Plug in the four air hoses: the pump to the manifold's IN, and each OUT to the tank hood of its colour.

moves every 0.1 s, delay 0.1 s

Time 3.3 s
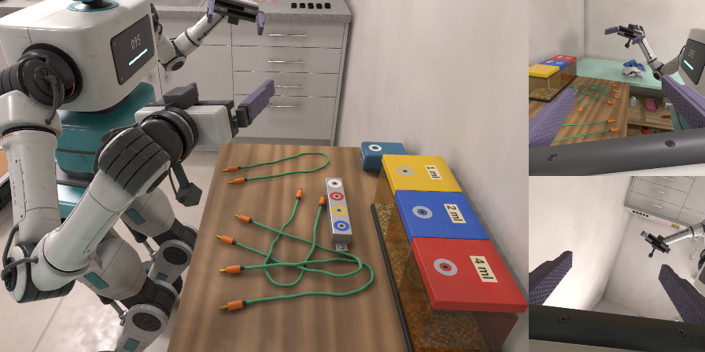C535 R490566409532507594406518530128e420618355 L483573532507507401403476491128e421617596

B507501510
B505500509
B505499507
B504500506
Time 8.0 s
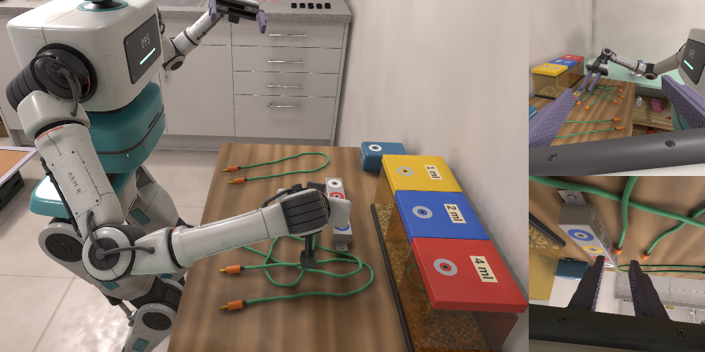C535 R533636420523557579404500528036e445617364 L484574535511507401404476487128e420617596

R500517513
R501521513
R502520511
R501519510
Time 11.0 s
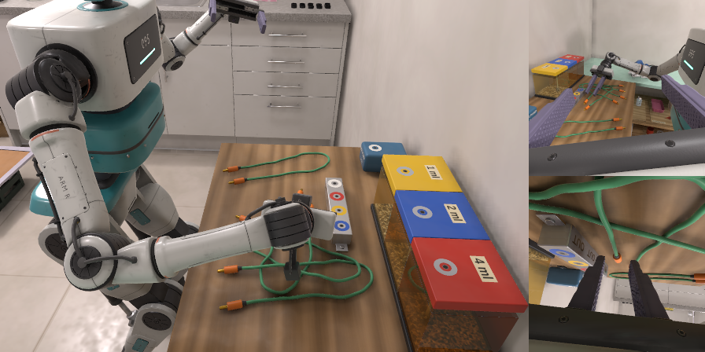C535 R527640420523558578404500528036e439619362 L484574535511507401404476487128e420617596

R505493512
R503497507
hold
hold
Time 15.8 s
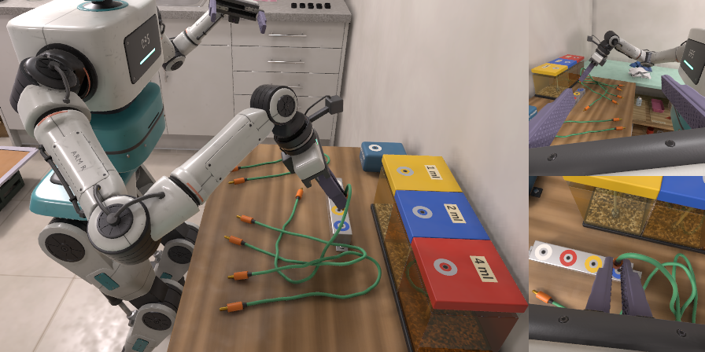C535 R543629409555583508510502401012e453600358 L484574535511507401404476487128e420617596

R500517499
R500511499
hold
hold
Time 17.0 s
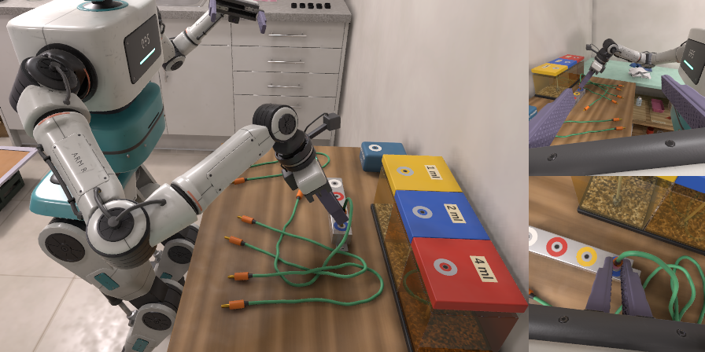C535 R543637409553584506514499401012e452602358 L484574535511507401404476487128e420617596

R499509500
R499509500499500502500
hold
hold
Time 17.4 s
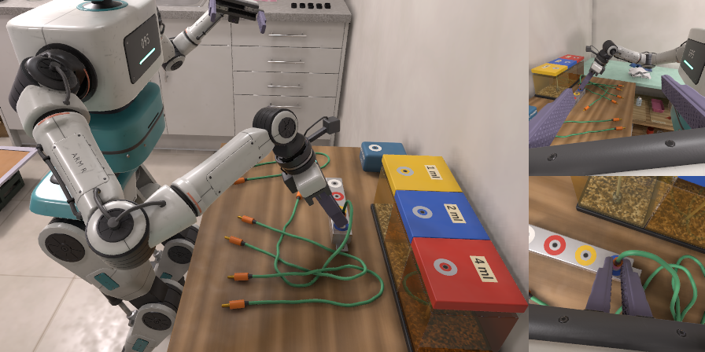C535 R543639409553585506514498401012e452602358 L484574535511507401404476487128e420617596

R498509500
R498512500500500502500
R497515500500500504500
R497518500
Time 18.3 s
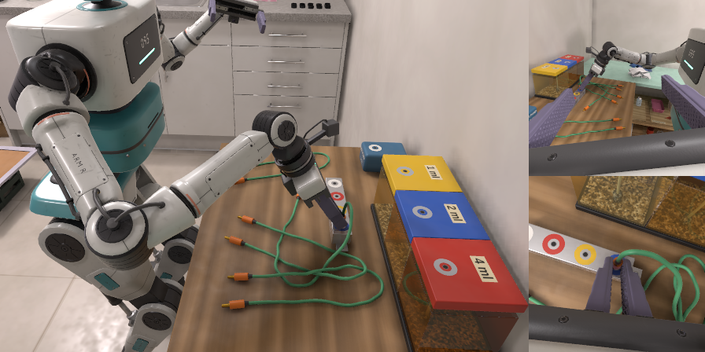C535 R543640409553584506514498401012e451603358 L484574535511507401404476487128e420617596

R499506500500500502500
R499502500500500501500
R500499500500500500500
R500497500
R500496500
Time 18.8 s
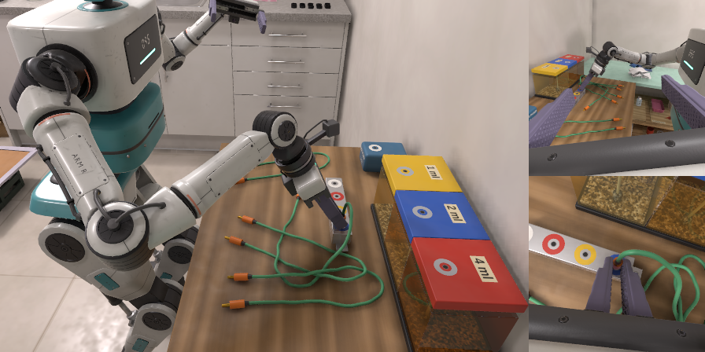C535 R543640409553585506514499401012e451602358 L484574535511507401404476487128e420617596

hold
hold
R500498501500500499524
R500500501
hold
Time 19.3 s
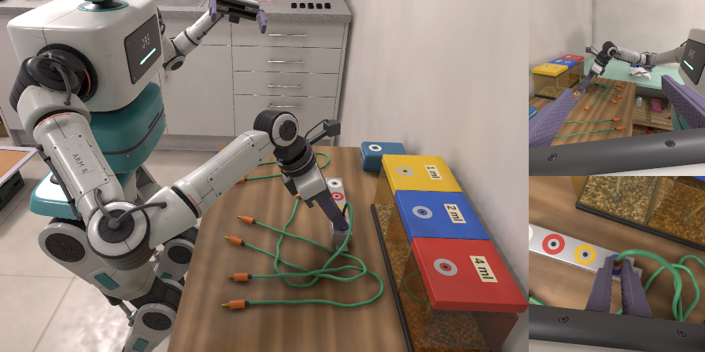C535 R543640409553585506514499401012e451602358 L484573535511507401404476487128e420617596

hold
hold
hold
hold
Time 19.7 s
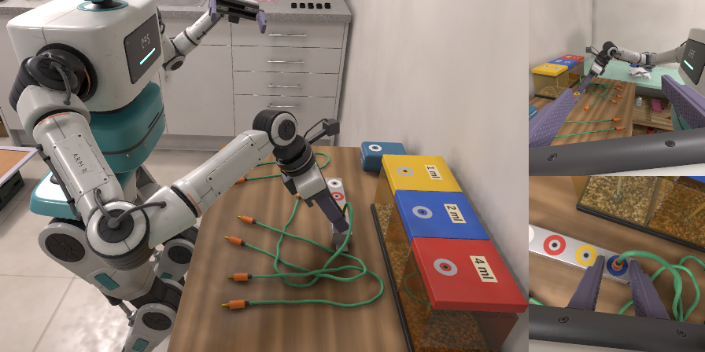C535 R543640409553584506514499401036e451602358 L484573535511507401404476487128e420617596

hold
hold
R492488498
R483475497
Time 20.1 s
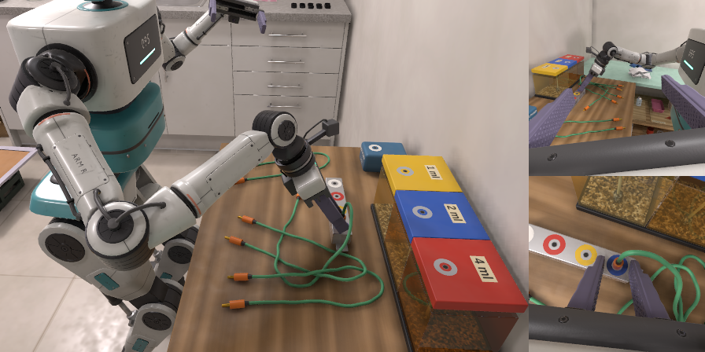C535 R541638409553584506514499401036e451602357 L484574535511507401404476487128e420617596

R477464497e495489491
R474460498501500502500
R472465499505504510500
R471474501509508519500
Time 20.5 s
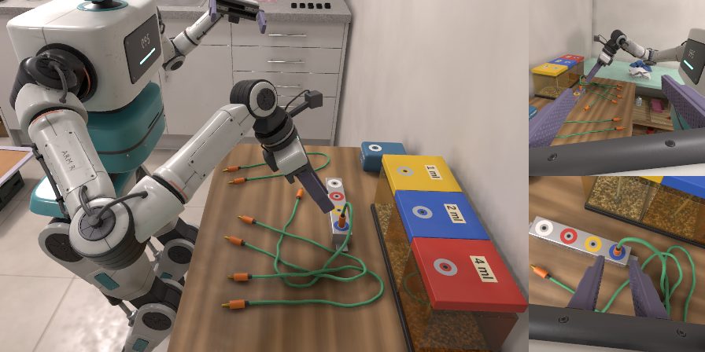C535 R530622407549587508511502401036e450596354 L484573535511507401404476488128e420617596

R473484504511509524500e518484507
R475492506511510526500e517476505
R476497506509512527500e514472503
R477498507508512527500e513473504
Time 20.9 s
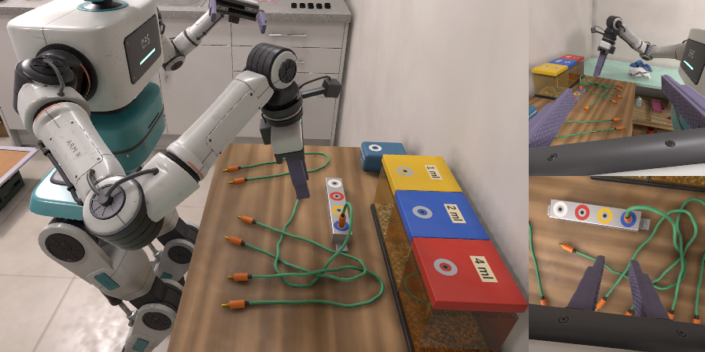C535 R519618409516597517491518402036e457586356 L484573535511507401404476487128e420617596

R477501507506512527500e512475505
R477504507504512527500e511477506
R477507507503512527500e511483508
R477510508502511527500e512486510
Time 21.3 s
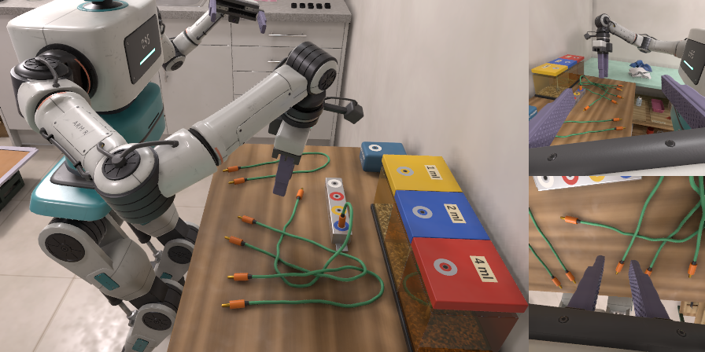C535 R509619413479595524466516407036e462577358 L484573535511507401404476487128e420617596

R478515508500510527500e511490511
R479519507499509524500e511495511
R482525507499506516500e506499506
R485529506500503507500e499505499
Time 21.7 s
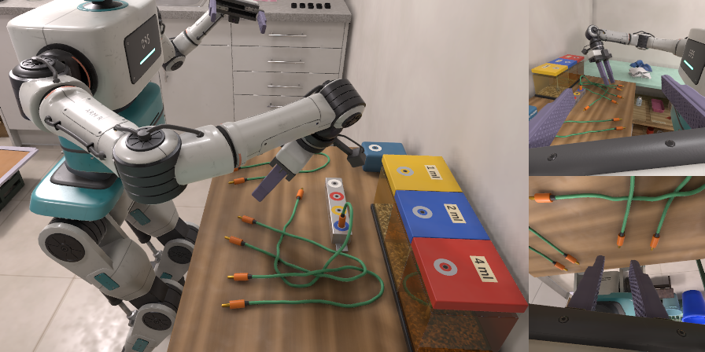C535 R500628416452583528451501413036e466574362 L484574535511507401404476487128e420617596

R489526504500501502500e497508497
R493520503e498507498
R498511502
hold
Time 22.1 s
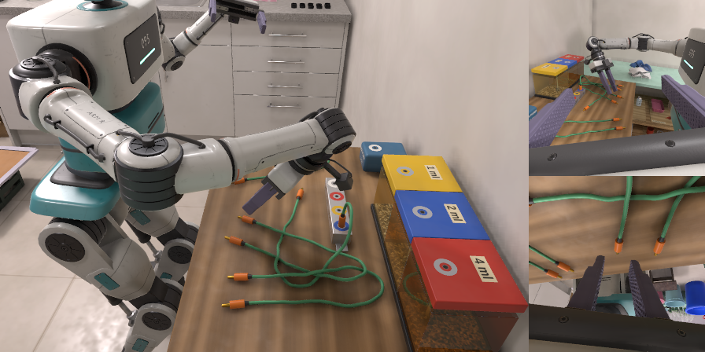C535 R497636417450582528450500413036e465577362 L484574535511507401404476487128e420617596

hold
R500500500
R499502500500499500490
R497510501
R495520503500498500500
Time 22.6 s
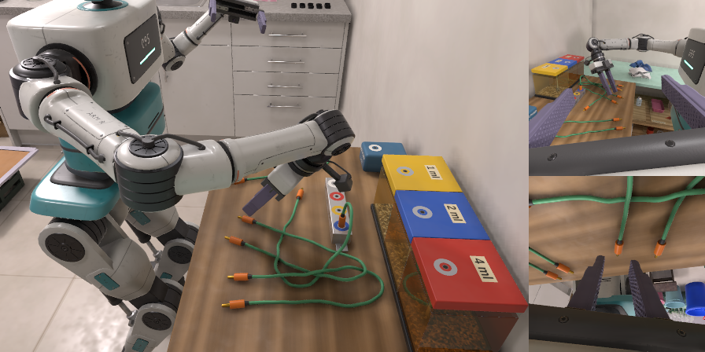C535 R496637417450582528451500413036e465578362 L484574535511507401404476487128e420617596

R495523503
R495521503
R496515502
R498510502500500500500
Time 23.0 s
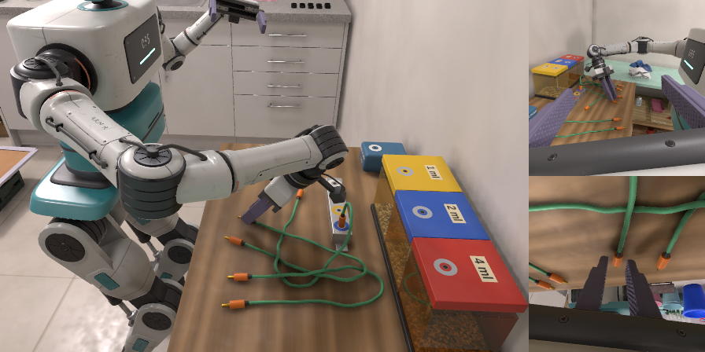C535 R494647419450582527452500412026e464582362 L484574535511507401404476487128e420617596

R500505501
R500502500
hold
R500501500500500500474
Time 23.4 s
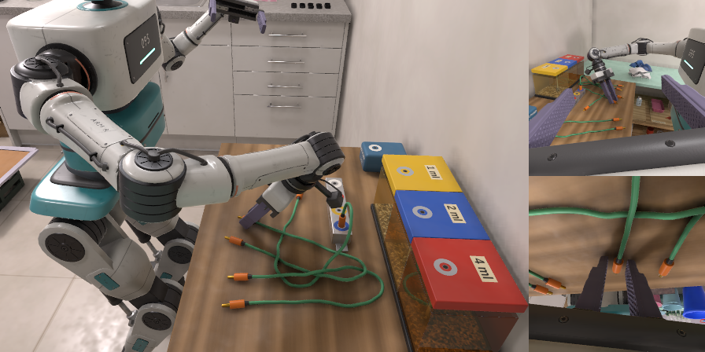C535 R494648419449582527452500412026e464582362 L484574535511507401404476487128e420617596

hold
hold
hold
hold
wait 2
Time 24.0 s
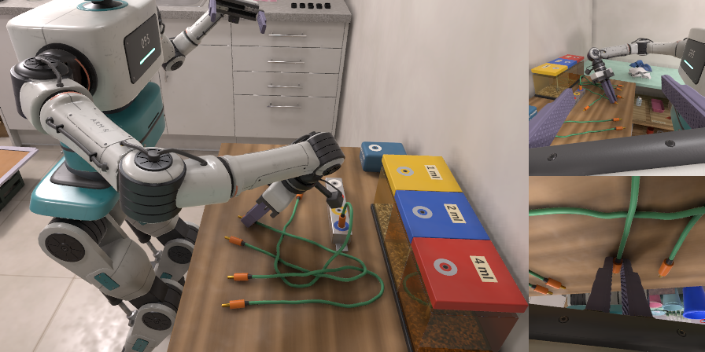C535 R494648419449582527452500412012e464582362 L484574535511507401404476487128e420617596

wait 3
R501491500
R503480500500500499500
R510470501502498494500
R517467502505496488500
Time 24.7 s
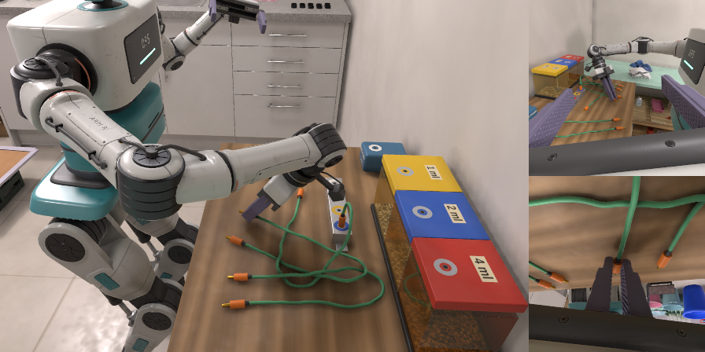C535 R496641419452584528453503412014e464579361 L484574535511507401404476487128e420617596

R522472502507494481500
R525479502508492476500
R527484502507491474500e483490484
R529487502505491473500
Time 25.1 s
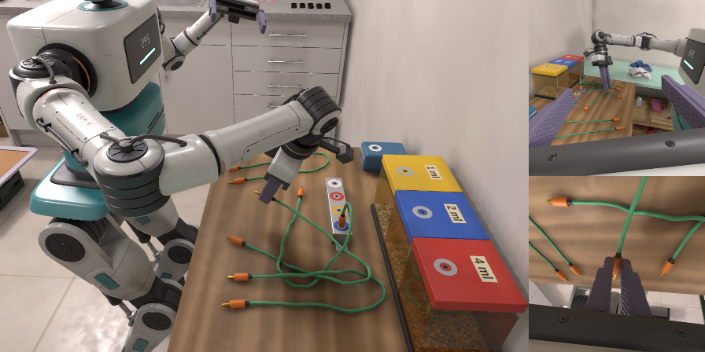C535 R506631420479592533469526409012e459574356 L484573535511507401404476488128e420617596

R530488502504491473500
R531490502503491473500
R531492501501491472500
R531493501499491472500
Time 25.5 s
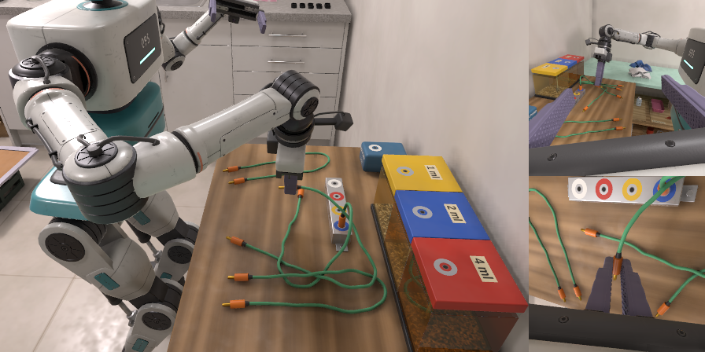C535 R520626421513592536495537407012e453573351 L484574535511507401404476487128e420617596

R530495501497491472500
R530497501496491472500
R528499501494492472500
R526500500493493473500
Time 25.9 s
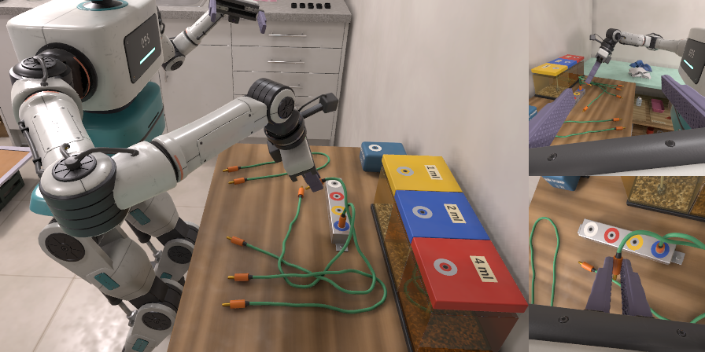C535 R533625421545582534522527406012e447576347 L484573535511507401404476487128e420617596

R524501500492494474500
R521504499492495476500
R517510500493497480500
R514514500494498485500
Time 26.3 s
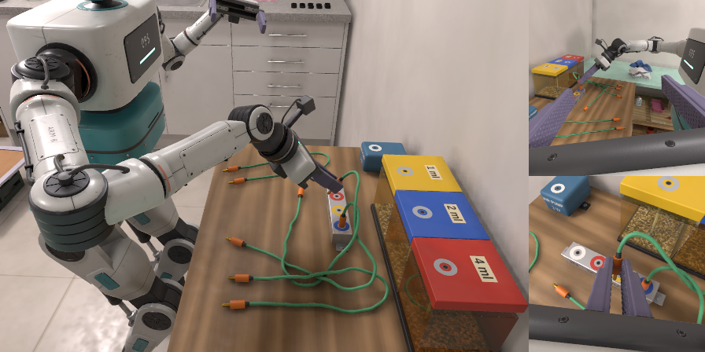C535 R542627421569566530535506407012e444581346 L484573535511507401404476487128e420617596

R508517500496498491500
R503516500e500506501
R500510500e500502500
Re501499500
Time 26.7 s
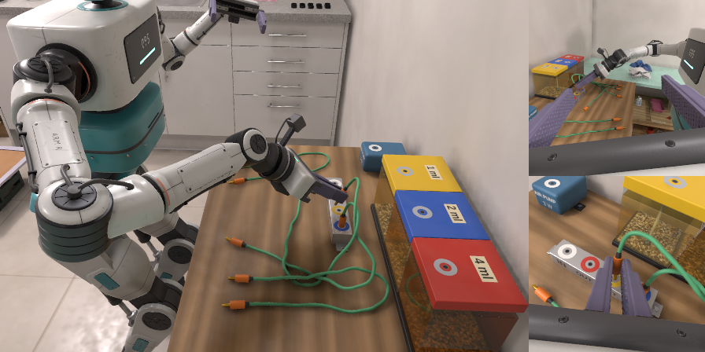C535 R544633421574561530537500407012e444584346 L484574535511507401404476487128e420617596

hold
hold
hold
R501501500502500494500
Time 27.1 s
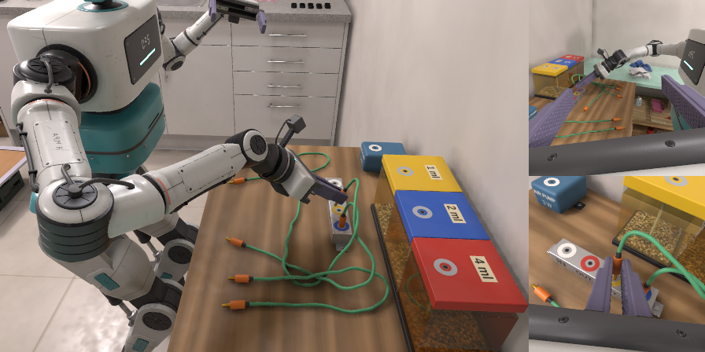C535 R544633421574561529537500407012e444584346 L484573535511507401404476487128e420617596

R502501500504500489500
R502501500505500487500
R501501501505500488500e482527500
R501500505505499490500e480540505
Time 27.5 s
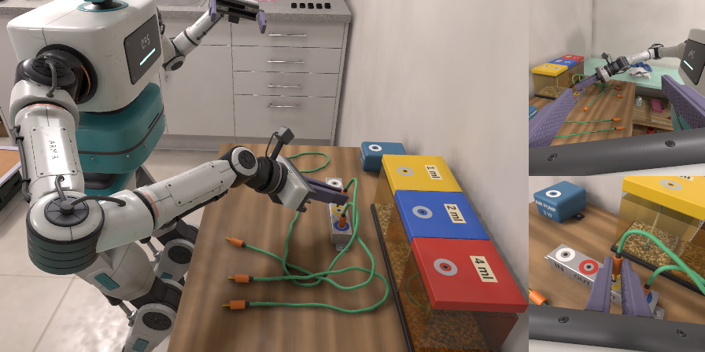C535 R545634422583545533537500407012e438592345 L484573535511507401404476487128e420617596

R501499503504499491500e476550511
R501500499503500492500e475549515
R500501496502501493500e476543517
R501501498503501492500e475543522
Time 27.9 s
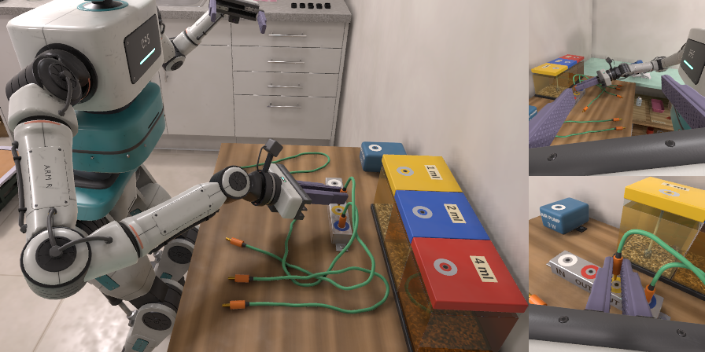C535 R545633422587534536538500408012e427612351 L484573535511507401404476487128e420617596

R501501499505501489500e472546529
R501501498505501487500
R500502497505501486500
R500503499505501489500
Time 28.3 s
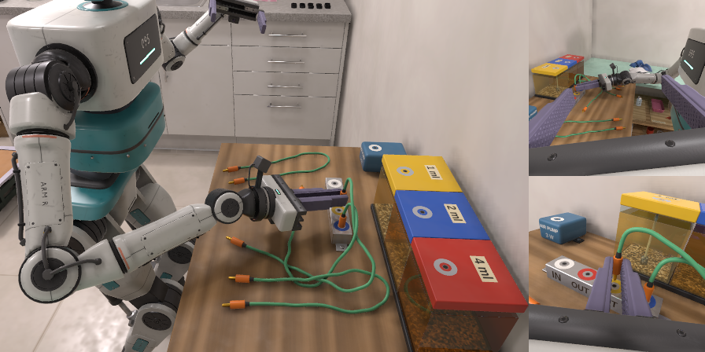C535 R545633422591517538538500408012e418627361 L484573535511507401404476487128e420617596

R499509499
R500511500
R500513501
R499515500
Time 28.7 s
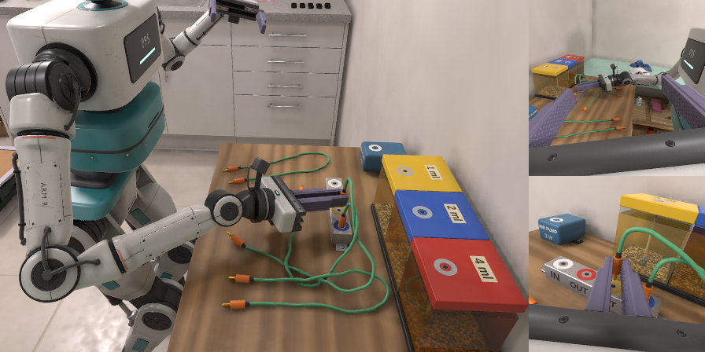C535 R545633422591518537538499408012e417627362 L484574535511507401404476487128e420617596

R499520498505501493500
R500523497505502494500
hold
R501522495
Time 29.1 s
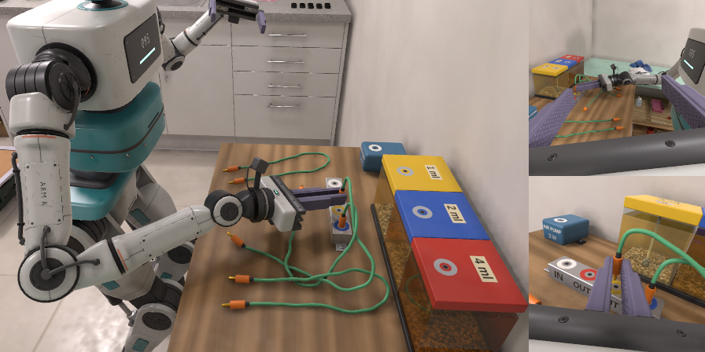C535 R545633423590518539540498408012e418626361 L484574535511507401404476488128e420617596

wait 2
R501513495
R501505495
R499502497506502492500
hold
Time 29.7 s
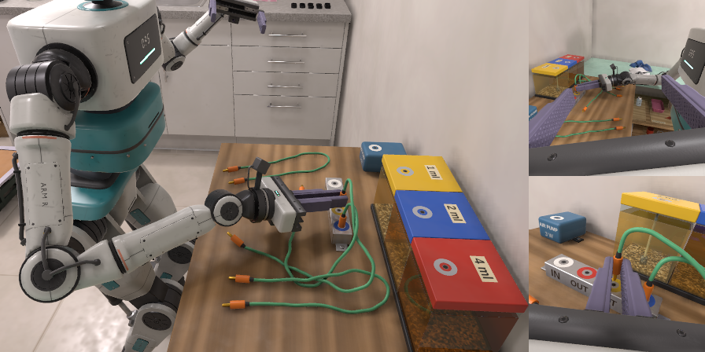C535 R545634421591519536537499407012e417628362 L484574535511507401404476488128e420617596

R498504500
R498506500
R497508500
R497511499504501495500
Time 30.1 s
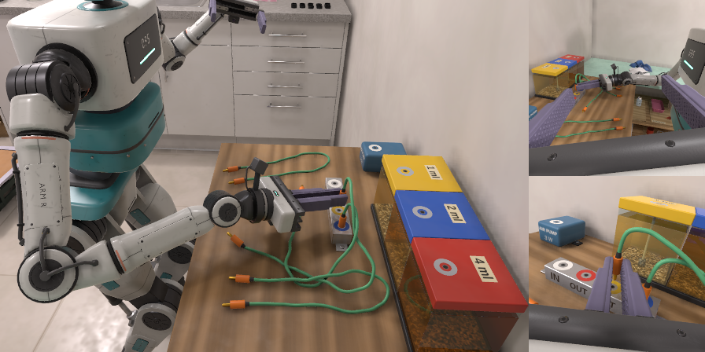C535 R545633421591518537538499407012e417628362 L484574535511507401404476487128e420617596

hold
hold
hold
hold
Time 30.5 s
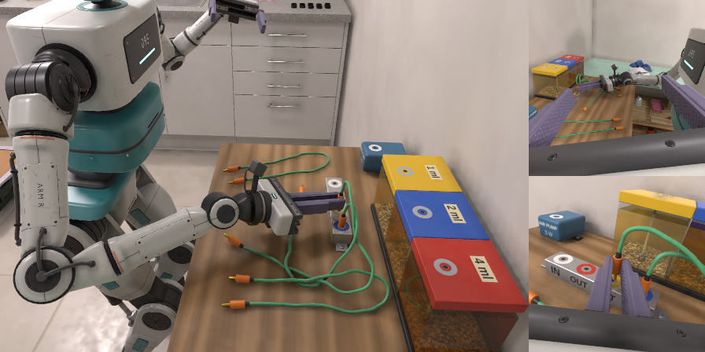C535 R544635420591520536537499407012e416627361 L484573535511507401404476488128e420617596

R501507501505500491500
R500510500
R500513500
R502518499
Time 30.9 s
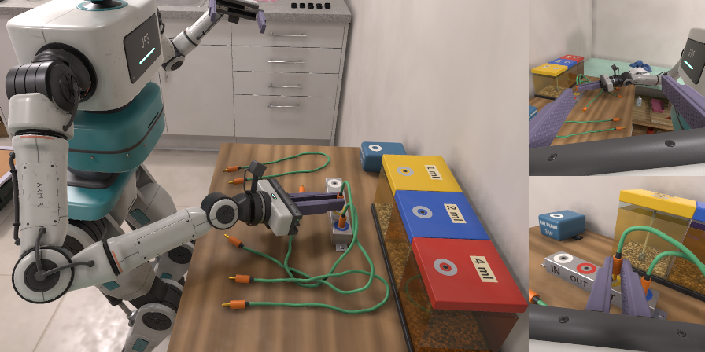C535 R543635420591519537538498408012e415626360 L484573535511507401404476488128e420617596

R503523497505502493500
R503528495505504495500
R503532494505504496500
R502534494505504496500
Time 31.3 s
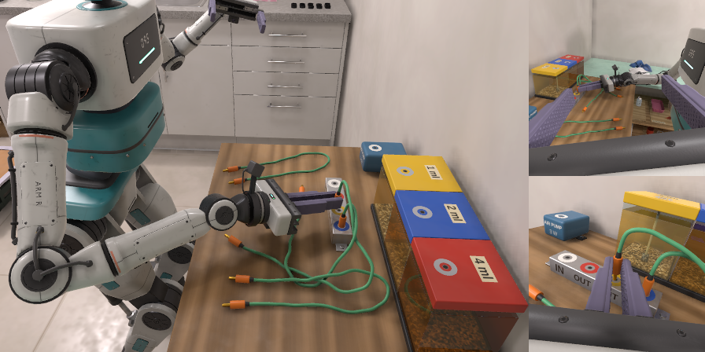C535 R542636421590520539540498408012e416625359 L484574535511507401404476487128e420617596

hold
hold
R503525494507504493500
R504520495507503492500
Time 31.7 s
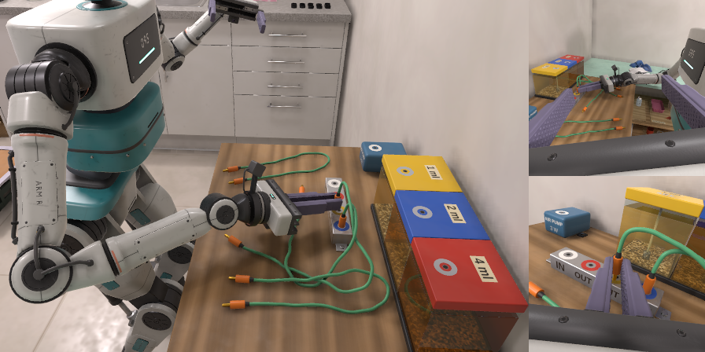C535 R542636421590521539540498409012e415625359 L484574535511507401404476488128e420617596

R505516496507503491500
R507516495506503491500
R508516495
R508515495
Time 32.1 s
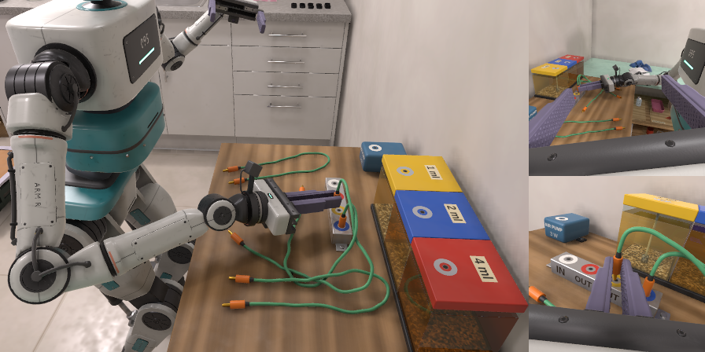C535 R542634421591517538539498408012e414627361 L484573535511507401404476488128e420617596

hold
hold
hold
hold
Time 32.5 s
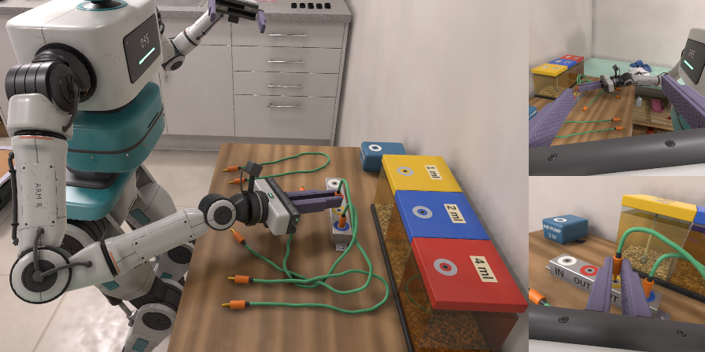C535 R542634421591517538538499408012e414627361 L484573535511507401404476488128e420617596

hold
hold
hold
hold
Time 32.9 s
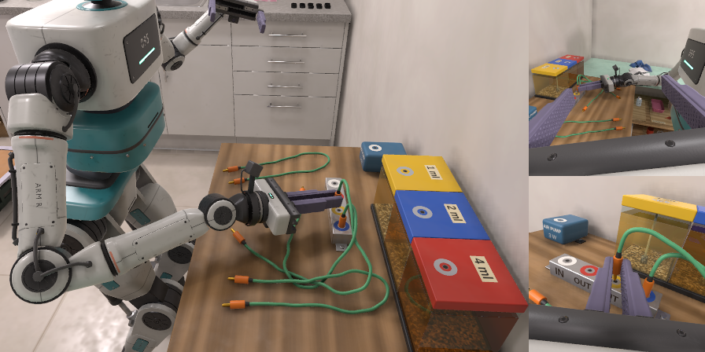C535 R542634421591517538538499408012e414627361 L484573535511507401404476487128e420617596

hold
hold
hold
hold
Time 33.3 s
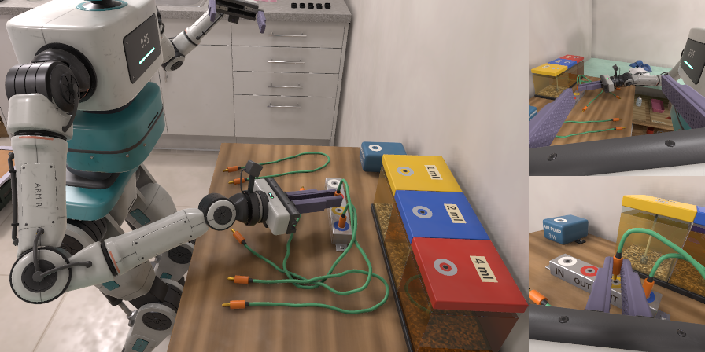C535 R542634421591517538539499408012e414628361 L484573535511507401404476487128e420617596

hold
hold
hold
hold
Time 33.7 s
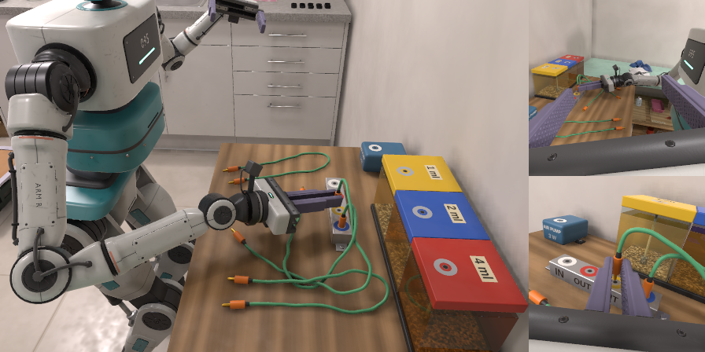C535 R542634421591517538538499408012e414628361 L484573535511507401404476488128e420617596

hold
hold
hold
hold
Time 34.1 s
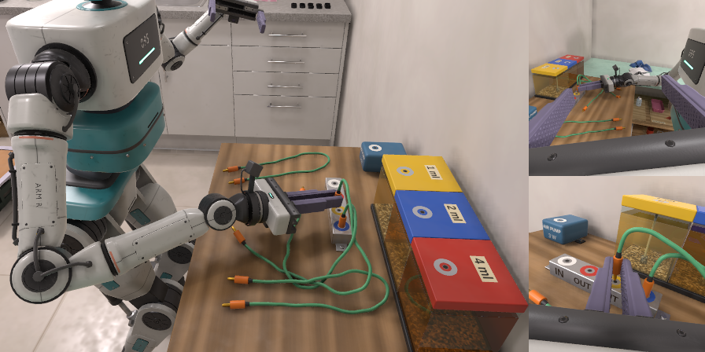C535 R542634421591517538538499408012e414627361 L484573535511507401404476488128e420617596

hold
hold
hold
hold
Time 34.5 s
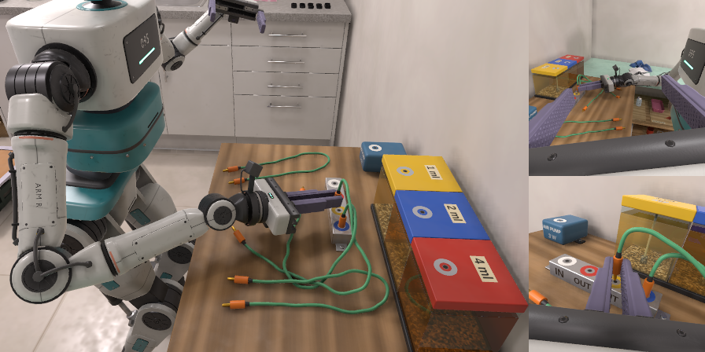C535 R542634421591516538538499408012e414628361 L484573535511507401404476488128e420617596

hold
hold
hold
hold
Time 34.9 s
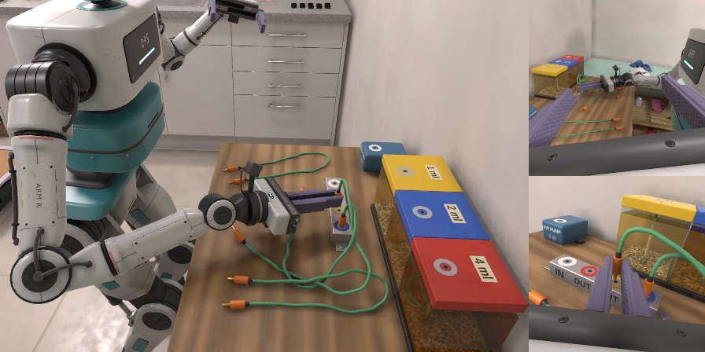C535 R542633421591516538538499408012e414628361 L484573535511507401404476488128e420617596

hold
hold
hold
hold
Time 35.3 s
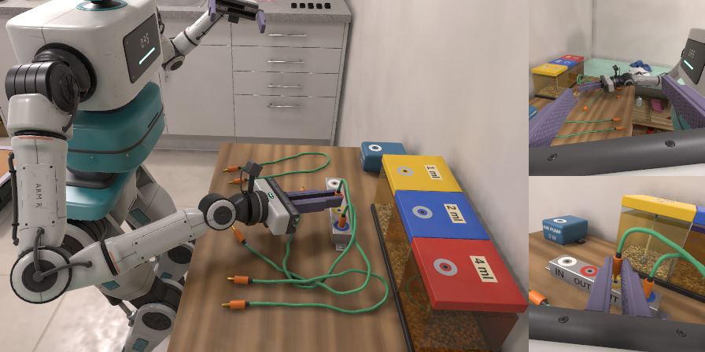C535 R542634421591516538538499408012e414628361 L484573535511507401404476488128e420617596

hold
hold
hold
hold
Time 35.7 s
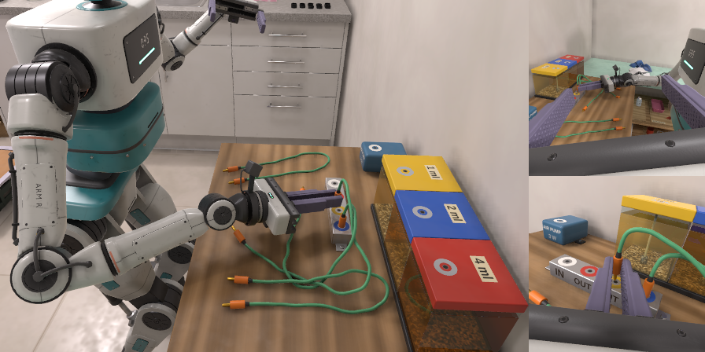C535 R542634421591516538538499408012e414628361 L484573535511507401404476488128e420617596

hold
hold
hold
hold
